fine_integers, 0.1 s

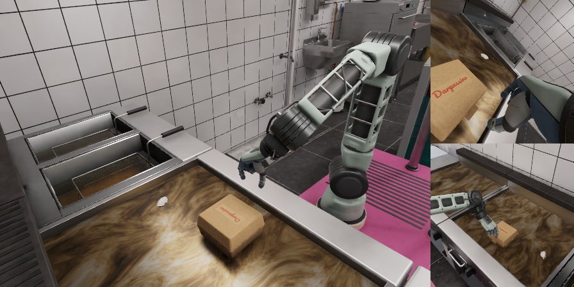R 713 -138 132, 0 0 -100, 14 -99 0, 31, tips 12 10 104, 13 69 105, 5 37 62, -8 34 56, -18 33 50. Camera 1174 307 617, -53 -69 -49, -77 63 -6
71296,-13770,13180,31334,2127,3,3057,1239,970,10439,1274,6912,10523,538,3662,6235,-843,3370,5551,-1790,3296,4981

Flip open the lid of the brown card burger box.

73171,-12861,11561,31460,764,89,3210,1227,850,10460,1239,6986,10545,539,3664,6247,-846,3373,5565,-1787,3331,4936
